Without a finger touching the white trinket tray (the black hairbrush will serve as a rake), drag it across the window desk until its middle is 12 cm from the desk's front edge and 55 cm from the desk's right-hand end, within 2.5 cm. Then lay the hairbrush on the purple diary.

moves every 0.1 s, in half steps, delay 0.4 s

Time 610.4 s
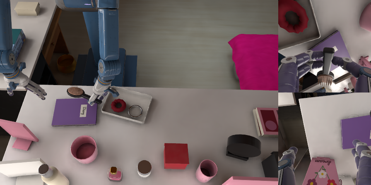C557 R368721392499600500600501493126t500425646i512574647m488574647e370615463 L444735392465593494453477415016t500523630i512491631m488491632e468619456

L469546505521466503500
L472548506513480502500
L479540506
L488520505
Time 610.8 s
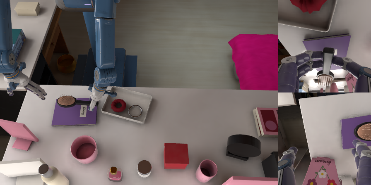C557 R368721391499600500600501493126t500425646i512574647m488574647e370615463 L437741392462592502490498401016t500523630i512491631m488491632e465627452

hold
L499496506
hold
hold
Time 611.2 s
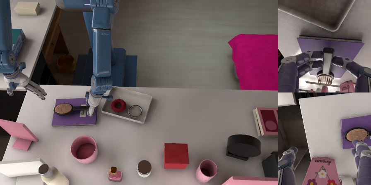C557 R368721391499600500600501493126t500425646i512574647m488574647e370615463 L432751392461592505502506400016t500523630i512491631m488491632e462637449

hold
hold
L498498504
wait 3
L499498506498500504500
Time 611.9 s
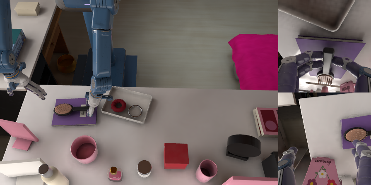C557 R368721391499600500600501493126t500425646i512574647m488574647e370615463 L432751392461592504502506400016t500523630i512491631m488491632e462638449

L499502506494500504500
L499506506
L499508506493500501500
L499508506495500502500
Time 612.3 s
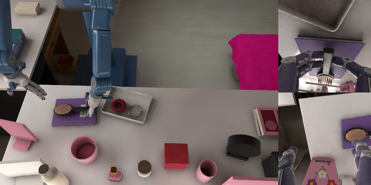C557 R368721391499600500600501493126t500425646i512574647m488574647e370615463 L432751391461592504502505400016t500523630i512491631m488491632e462638449

L497506505
L497508505
L499508506
R500498504 L499496506
